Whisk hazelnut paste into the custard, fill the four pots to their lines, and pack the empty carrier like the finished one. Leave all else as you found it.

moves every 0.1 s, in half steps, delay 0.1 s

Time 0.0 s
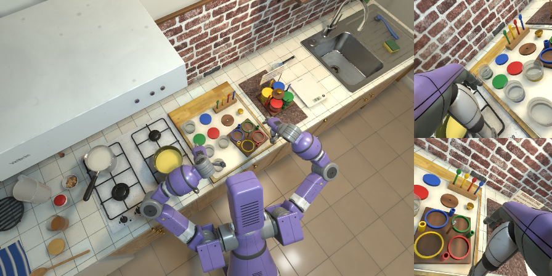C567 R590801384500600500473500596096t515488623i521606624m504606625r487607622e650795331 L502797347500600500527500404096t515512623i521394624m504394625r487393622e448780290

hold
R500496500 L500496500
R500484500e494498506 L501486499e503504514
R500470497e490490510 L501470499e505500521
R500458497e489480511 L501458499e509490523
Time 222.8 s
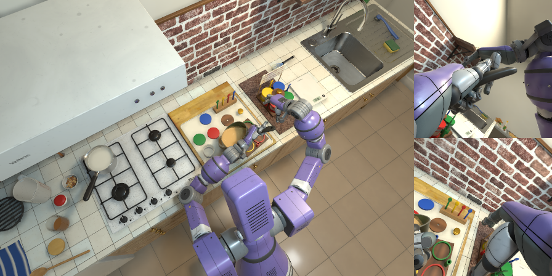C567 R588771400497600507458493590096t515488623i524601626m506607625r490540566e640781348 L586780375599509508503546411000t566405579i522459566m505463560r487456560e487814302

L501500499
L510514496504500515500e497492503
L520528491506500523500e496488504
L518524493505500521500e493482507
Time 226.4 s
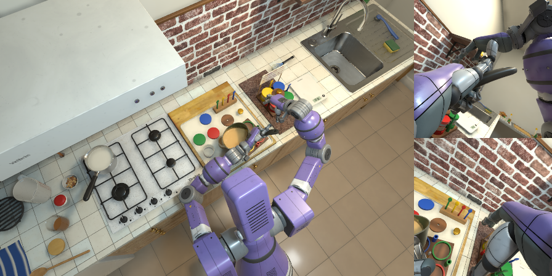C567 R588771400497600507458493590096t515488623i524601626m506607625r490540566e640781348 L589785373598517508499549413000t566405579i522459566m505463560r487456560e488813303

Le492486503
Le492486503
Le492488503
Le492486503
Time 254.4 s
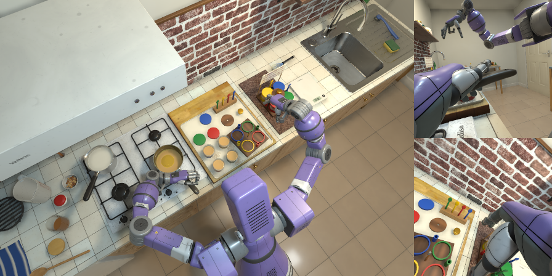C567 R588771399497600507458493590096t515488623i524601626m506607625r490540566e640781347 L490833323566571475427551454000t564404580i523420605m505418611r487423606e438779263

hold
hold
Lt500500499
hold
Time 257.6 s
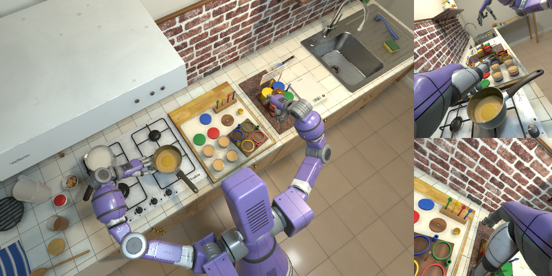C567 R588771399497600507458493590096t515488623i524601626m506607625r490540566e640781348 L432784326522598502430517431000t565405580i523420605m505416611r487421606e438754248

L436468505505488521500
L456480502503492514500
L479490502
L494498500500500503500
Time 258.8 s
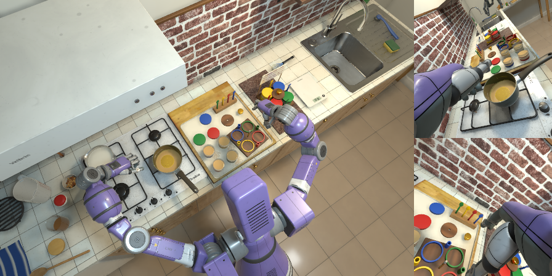C567 R571776394498600506456494589085t515497625i523595627m506600625r490540566e635781351 L420778326508600505433509426000t565405580i523420605m505416611r487421606e440750253

R402530469500494500500t500505500i500506498e451500525
R402530469499494499500t500517501i500499500m500494500r500501498e444504526
R402532469497496500500t500499500i501504498m500499500r500500501e437496525
R399532469499496501500i501504498m500501500r500500501e437496522
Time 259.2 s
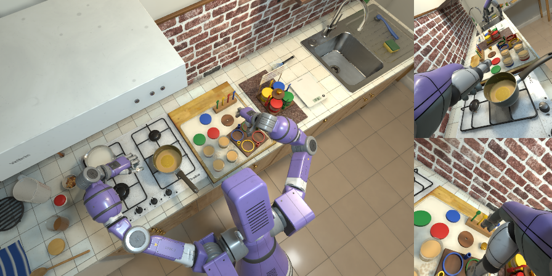C567 R551783388499600505453495588073t515506625i523594628m506595625r490541565e625781356 L420778326508600505433509426000t565405580i523420605m505416611r487421606e440750254

R403532470499496501500i501507498e431502519
R402530469497494500500i500505498
R399530469i500505498
R402532469500496500500i500504498
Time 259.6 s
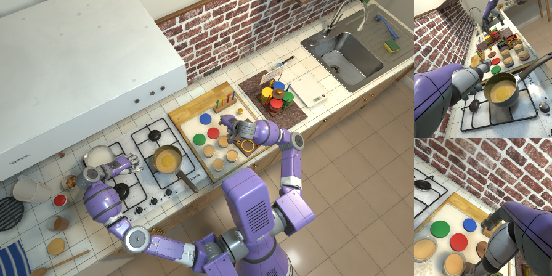C567 R530789381499600503450496586084t515497625i523595627m506597625r490540567e609781360 L420778326508600505433509426000t565405580i523420605m505416611r487421606e440750254

R402532469500496500500t500510501i500504499m500495500r500500498
R403530470500494500500t501523501i500497501m500489500r500500497
R403530470t501534499i500491501m500484499r500500497e422502497
R401532467499496501500t500491499i501504498m500505500r500500501
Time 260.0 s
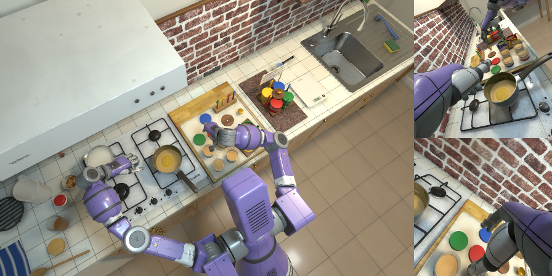C567 R509796375499600503447497585066t516511626i523593628m506590625r490540564e591784362 L420778326508600505433509426000t565405580i523420605m505416611r487421606e440750254

R402530469497496500500i501508497m500510500
R403530470499494499500i501512497
R402530469500494500500
R402530469i500506498
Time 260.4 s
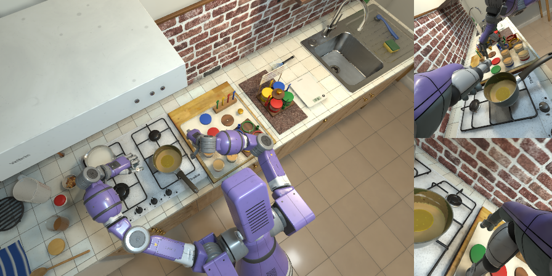C567 R489802368500600501444499583082t515498625i524594628m506596625r490540566e573784359 L420778326508600505433509426000t565405580i523420605m505416611r487421606e440750254

R402532469499496501500i500505498
R402532469499496501500t500510501i500504499m500495500r500500499e423498461
R405536469500494500500t500523501i500498501m500489500r500500497e426498456
R408544472t501534499i499491501m500484499e430492454
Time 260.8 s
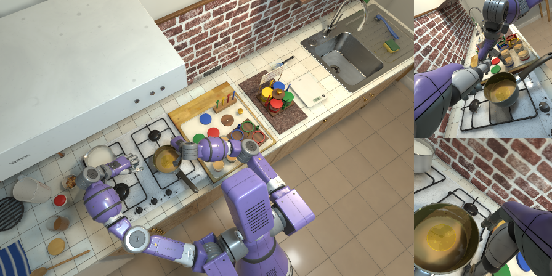C567 R468809361500600500442500581079t515501625i523595627m506594625r490540565e556785352 L420778326508600505433509426000t565405580i523420605m505416611r487421606e440750254

R428562477499496501500t500491499i500503498m500505500r500500501e450492465
R446578484i501505497e467490476
R470572493e486496489
R489558497e497502497
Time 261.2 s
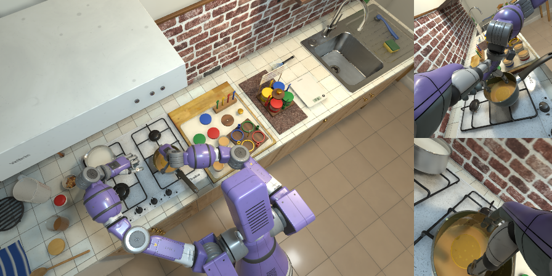C567 R454823357501600500440500580078t515502625i524596626m506595625r490540565e544783343 L419778326508600505433509426000t565405580i523420605m505416611r487421606e440750254

R500534500e503504503
hold
R501502501
hold
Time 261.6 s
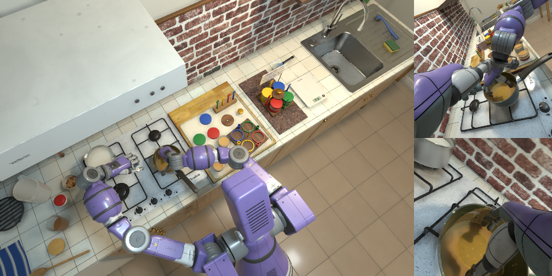C567 R453828357500600500440500580085t515497625i524597625m506597625r490540566e544783343 L420778326508600505433509426000t565405580i523420605m505416611r487421606e440750254

hold
R500508500
R500516500
R500524500501500499500
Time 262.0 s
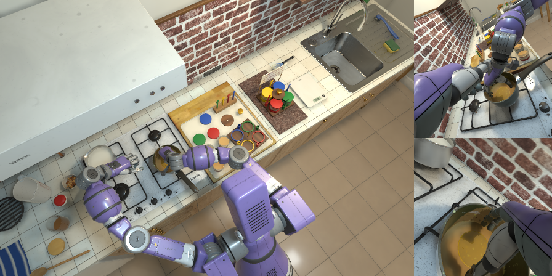C567 R453830357500600500440500580085t515497625i524597625m506597625r490540566e544784343 L420778326508600505433509426000t565405580i523420605m505416611r487421606e440750254

R500524500
R501524499
R501524499
R500518500
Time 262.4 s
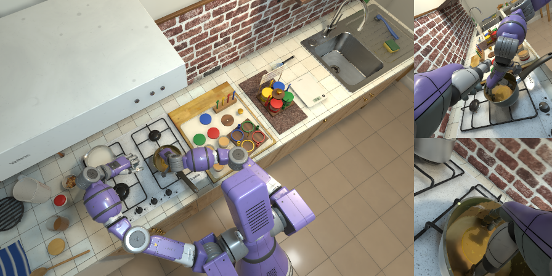C567 R453834356500600500440500580085t515497625i524597625m506597625r490540566e544786343 L420778326508600505433509426000t565405580i523420605m505416611r487421606e440750254

R500508500
hold
Ri500497501m500499500
Rt500506500i500492501m500493500
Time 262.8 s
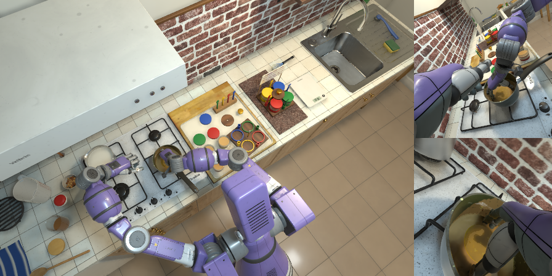C567 R453836356500600500440500580085t515497625i524597625m506596625r490540566e544788343 L420778326508600505433509426000t565405580i523420605m505416611r487421606e440750254

Rt500511500i500487500m500488500
Rt500511500m500488500
Rt500510500i500491500m500494500
Rt500512500i499495500m500494499
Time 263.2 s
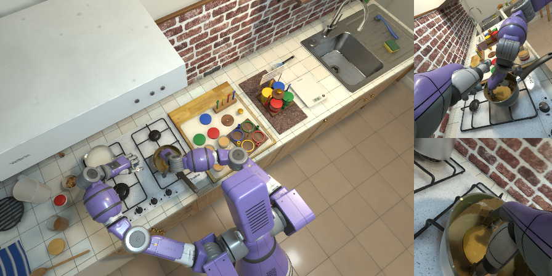C567 R453836356500600500440500580070t515502624i524587625m506587626r490540566e544788343 L420778326508600505433509426000t565405580i523420605m505416611r487421606e440750254

Rt501531497i498486499m500486497r500500497
Rt503548490i498477497m499477494
Rt504550488i498475497m499476494r500500497
Rt504550488i498475497m500475494r500500497
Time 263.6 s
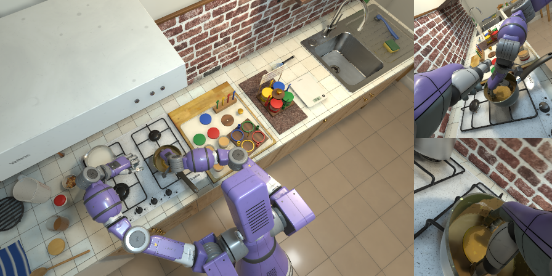C567 R453836356500600500440500580066t515505624i524586625m506586625r490540563e544788343 L420778326508600505433509426000t565405580i523420605m505416611r487421606e440750254

Ri498474496m500475494
Rt504550487m500474494r500500497
Ri498473496r500501497
hold
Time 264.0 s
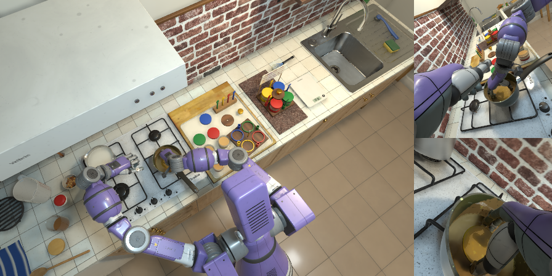C567 R453836356500600500440500580066t515505625i524587625m506586625r490540560e544788343 L420778326508600505433509426000t565405580i523420605m505416611r487421606e440750254

R500494500t504551486i497472496m500473493r500501497
R500482500
R499472499501498501500
R500466497504498504500t504552485i498471495m500472493r500501499
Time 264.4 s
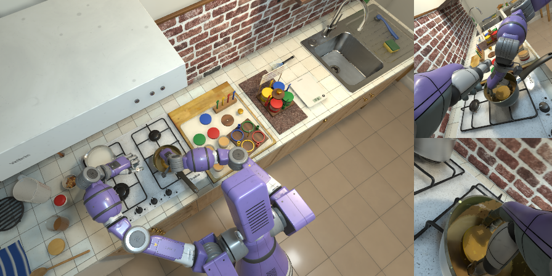C567 R453834356500600500440500580066t515505624i524586625m506586625r490542557e544787343 L420778326508600505433509426000t565405580i523420605m505416611r487421606e440750254

R501464499510500510500
R503460497519500515500
R504460496526500519500e521482518
R503458494530500521500
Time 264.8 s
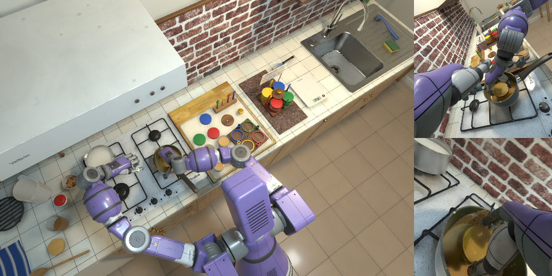C567 R453826356492599510440487579066t515505624i525586625m507586625r490543556e547784345 L420778326508600505433509426000t565405580i523420605m505416611r487421606e440750254

R503462497527500521500
R503470497521500518500
R503478497514500511500
R501490499507500504500
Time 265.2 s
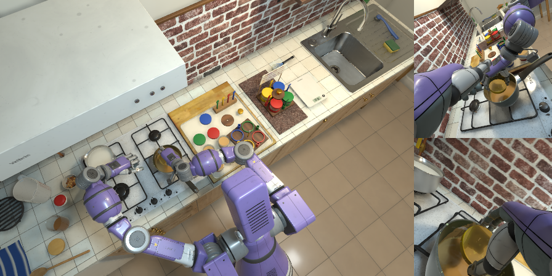C567 R453818356478594528443465574066t515505624i525586625m507586625r490543556e550782348 L420778326508600505433509426000t565405580i523420605m505416611r487421606e440750254

hold
hold
hold
hold
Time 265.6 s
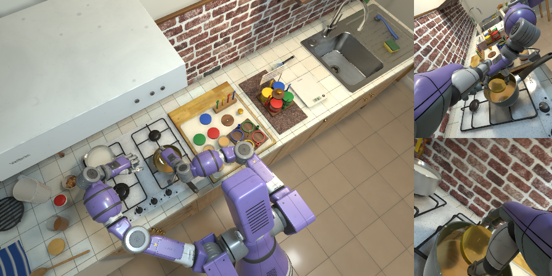C567 R454818356478593529443463574066t515505624i525586625m507586625r490543556e551782348 L420778326508600505433509426000t565405580i523420605m505416611r487421606e440750254

hold
hold
hold
hold
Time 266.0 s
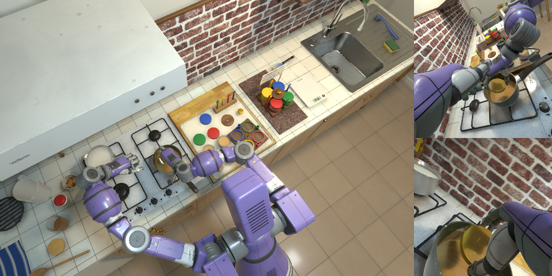C567 R454818356478593529443463574066t515505624i525586625m507586625r490543556e551782348 L420778326508600505433509426000t565405580i523420605m505416611r487421606e440750254

hold
hold
hold
hold
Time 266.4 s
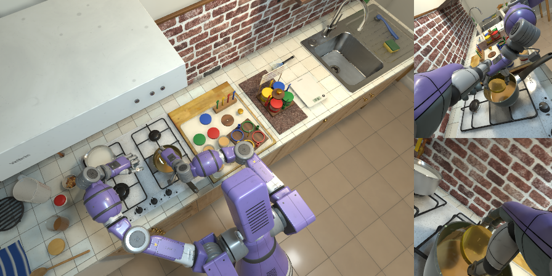C567 R454818356478593529443463574066t515505624i525586625m507586625r490543556e551782348 L420778326508600505433509426000t565405580i523420605m505416611r487421606e440750254

R500498500499500499500
R499496501491500494500
R497492503486500489500
R497490503479500485500
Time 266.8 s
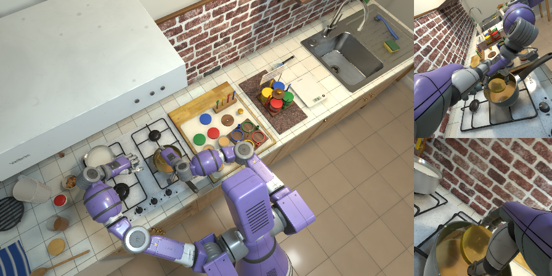C567 R453817356480595526443468575066t515505624i525586625m507586625r490543556e550781348 L420778326508600505433509426000t565405580i523420605m505416611r487421606e440750254

R497488503474500481500
R496488504473500479500e477472483
R496488504476500482500e476466482
R497490503480500486500e480470483
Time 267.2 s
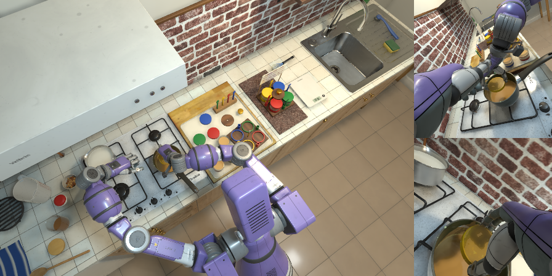C567 R453815356494600508440490579066t515505624i525586625m507586625r490543556e547777346 L420778326508600505433509426000t565405580i523420605m505416611r487421606e440750254

R499494501487500490500e487482487
hold
R500500500499500499500
hold
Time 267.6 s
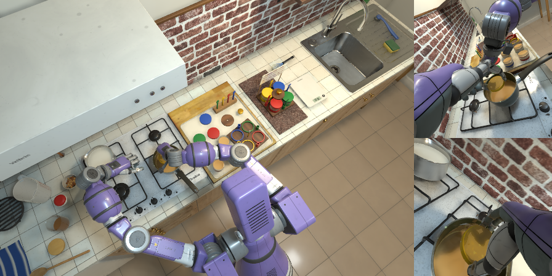C567 R453814356500600500439500579066t515505624i525586625m507586625r490543556e544773343 L420778326508600505433509426000t565405580i523420605m505416611r487421606e440750254

hold
hold
hold
hold
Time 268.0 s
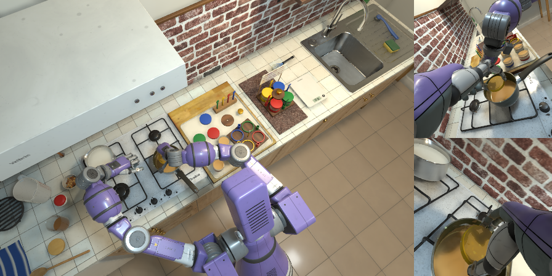C567 R453814356500600500439500580066t515505624i525586625m507586625r490543556e544773343 L420778326508600505433509426000t565405580i523420605m505416611r487421606e440750254

R511482503500498500500
R527470510500494500500e530476521
R558480523500486500500e560482544
R587502534500480500500e596502562
